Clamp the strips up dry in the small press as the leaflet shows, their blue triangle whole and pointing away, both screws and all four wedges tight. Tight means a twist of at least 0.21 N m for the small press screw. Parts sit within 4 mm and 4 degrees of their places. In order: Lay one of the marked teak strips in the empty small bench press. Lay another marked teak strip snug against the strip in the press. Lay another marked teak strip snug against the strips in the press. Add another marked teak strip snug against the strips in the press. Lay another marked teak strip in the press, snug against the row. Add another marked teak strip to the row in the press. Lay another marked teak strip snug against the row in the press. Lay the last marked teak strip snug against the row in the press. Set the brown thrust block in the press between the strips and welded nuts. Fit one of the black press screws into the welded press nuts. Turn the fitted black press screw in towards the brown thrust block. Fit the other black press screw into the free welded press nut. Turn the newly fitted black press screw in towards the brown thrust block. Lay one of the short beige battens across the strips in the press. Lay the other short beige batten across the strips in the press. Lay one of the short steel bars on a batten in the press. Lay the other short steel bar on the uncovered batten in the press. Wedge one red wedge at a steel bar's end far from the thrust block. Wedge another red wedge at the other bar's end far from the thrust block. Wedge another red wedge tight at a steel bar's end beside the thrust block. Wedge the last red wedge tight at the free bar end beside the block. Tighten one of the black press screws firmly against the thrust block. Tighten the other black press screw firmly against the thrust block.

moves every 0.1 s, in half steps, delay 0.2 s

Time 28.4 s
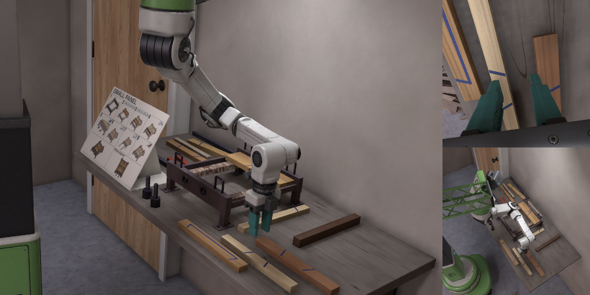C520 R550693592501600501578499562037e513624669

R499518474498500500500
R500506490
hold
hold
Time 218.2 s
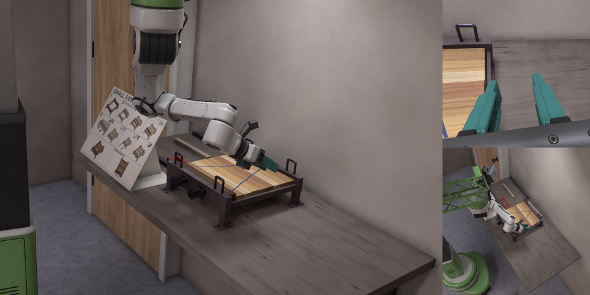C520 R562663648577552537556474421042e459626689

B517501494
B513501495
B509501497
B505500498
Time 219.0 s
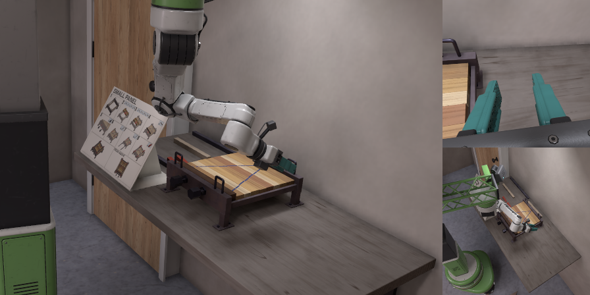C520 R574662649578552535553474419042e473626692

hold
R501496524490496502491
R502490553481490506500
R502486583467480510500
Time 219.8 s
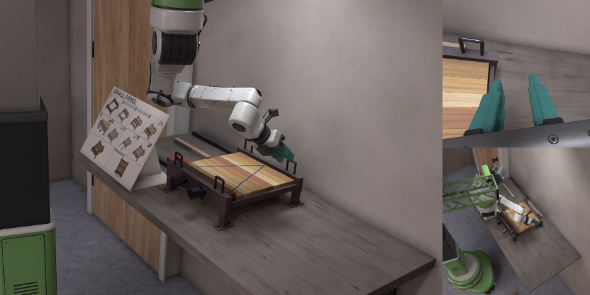C520 R574659670566569530570458442033e466617698

R499494590455458519500
R498500586457456520500
R496508586459454522500
R496516586464452523500
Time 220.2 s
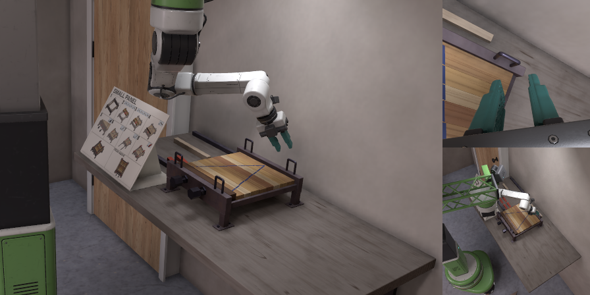C520 R574658687550583523586455476033e466613701

R498526586466450525500
R497540588470450526500
R497552592473450528500
R497568592477452527500
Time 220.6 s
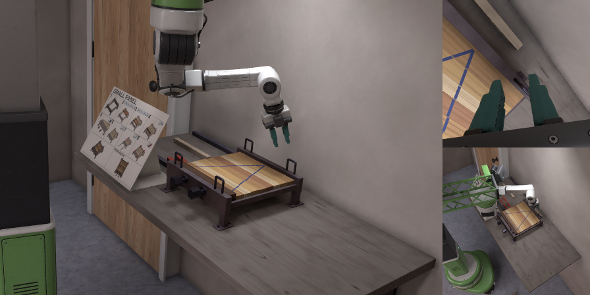C520 R574663707526596512593472523033e476611703

R497584588482456524500
R497594580488462521500
R499592569493470516500
R500578551496482511500
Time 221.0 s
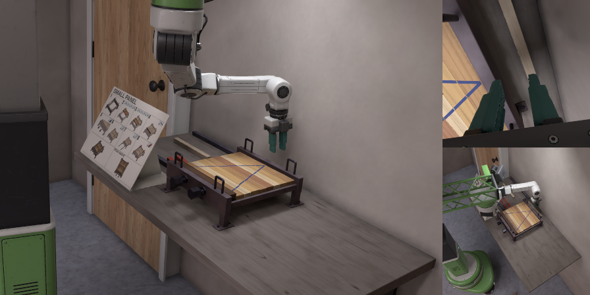C520 R573679726506600502584494555033e490612702

R499556535499490506500
R499530518501496504500
R499510506502498502500
hold
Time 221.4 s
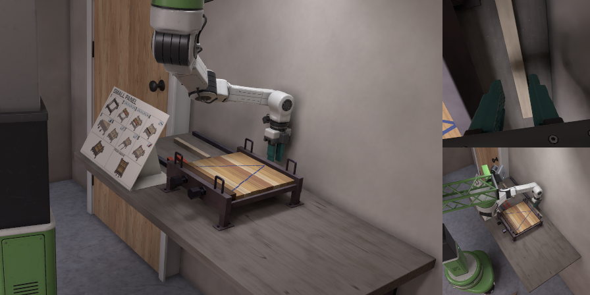C520 R573692733500600499578501563033e500613700

hold
hold
R496518503
R495536507
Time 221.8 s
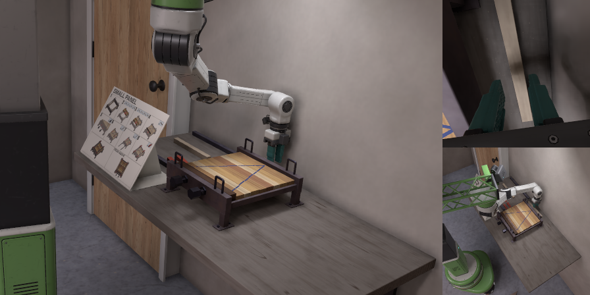C520 R573692733500600500578500563033e500613700

R495550507500498500500
R495552507
R496548503
R498540502
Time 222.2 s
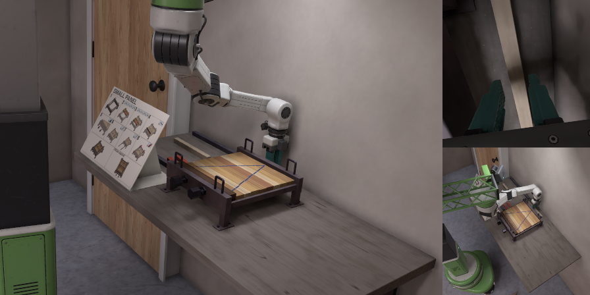C520 R572701735500600500577500564033e504616697

R500534500
R500528500
R500516500
R500506500
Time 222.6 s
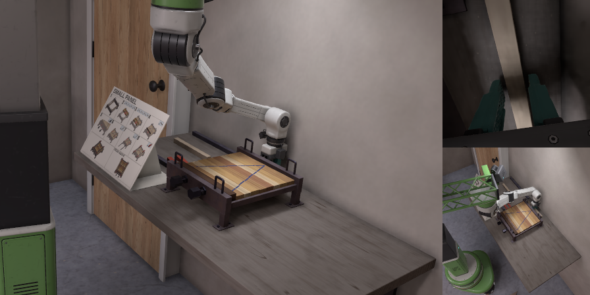C520 R572708735500600500577500564033e507617695

hold
R500500500500500500467
hold
hold
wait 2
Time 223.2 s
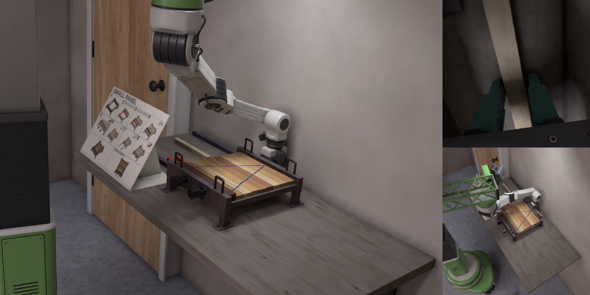C520 R572710735500600500577500564033e508618694

hold
R500494498
R500476500
R498454500
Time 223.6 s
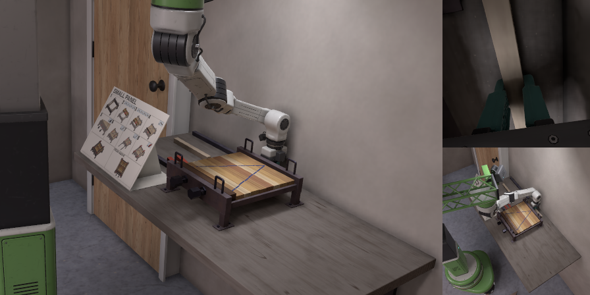C520 R572709735500600500577500564021e508618694

R498430500e464478527
R500418500
R500426500
R500446498
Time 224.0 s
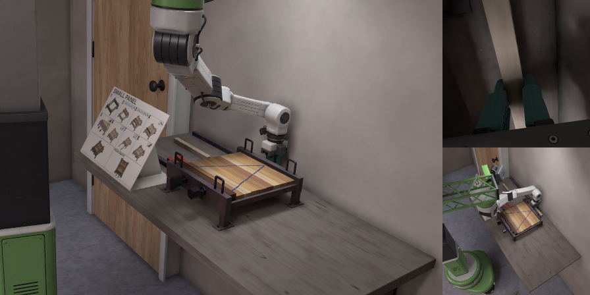C520 R572699735500600500577500564021e501614699

R500472498
R500488500
hold
hold
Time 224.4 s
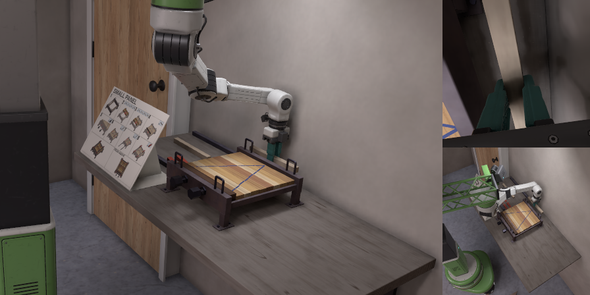C520 R572689735500600500577500564021e499612701

R500500500
R499488496
R495468487
R493442475
R490420459500498500500
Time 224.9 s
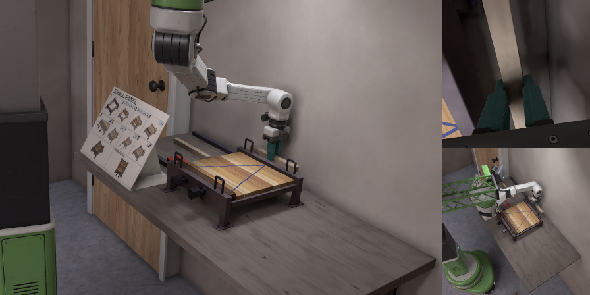C520 R572688735500600500577500564021e497612701

R486404448500488500500e456480517
R483398442498474500500e460478516
R482400436498462500500
R483402432498452502500
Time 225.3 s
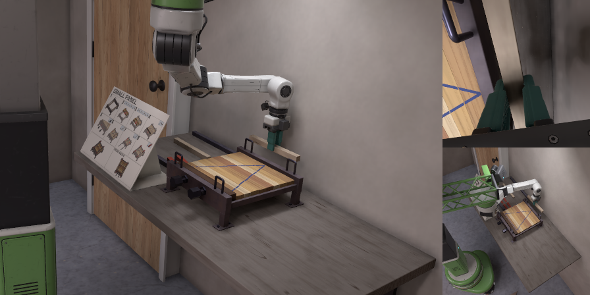C520 R570671726500600501573499568021e488608704

R483408430500444502500e482480512
R483414430500440500500e482456522
R480428428498440500500e483442526
R480438428498440500500e487430527
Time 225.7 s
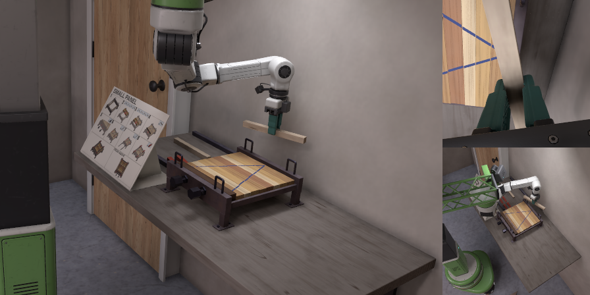C520 R566651712500600501545499589021e484604707

R482454428498438500500e490430524
R482468426498438500500e495450515
R482486426498438500500e499486504
R482504426498440500500e500500500
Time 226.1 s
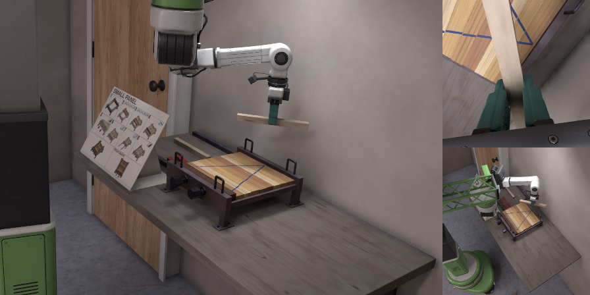C520 R563641699500600501509499600021e481593711

R482530426498442500500e502508498
R482558428500444500500e502534489
R483582434500450500500e499558482
R488590447500462498500e495566476
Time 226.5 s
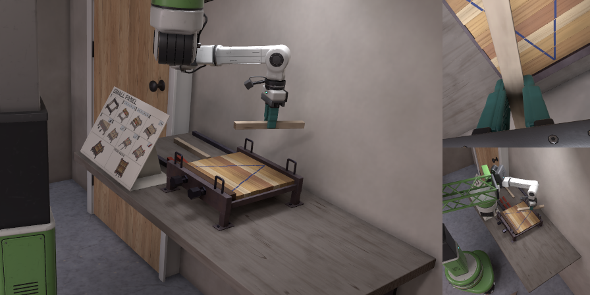C520 R558643682500600500461500592021e481594711

R491582461500474500500e492556479
R493564473498484500500
R495538485500492500500
R497516494
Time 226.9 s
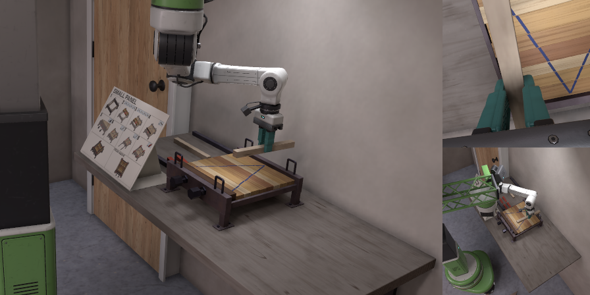C520 R556659672500600500441500581021e481604707

hold
hold
hold
R500518500
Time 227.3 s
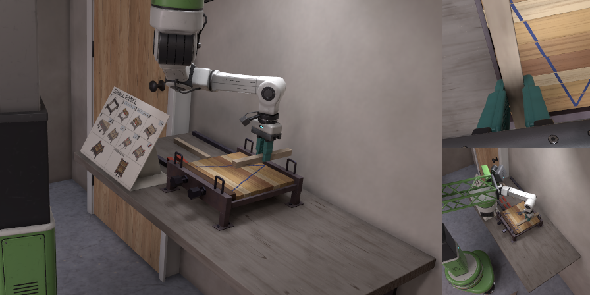C520 R555665670500600500438500578021e480607705

R500540500
R500560502
R500568502
R500562500
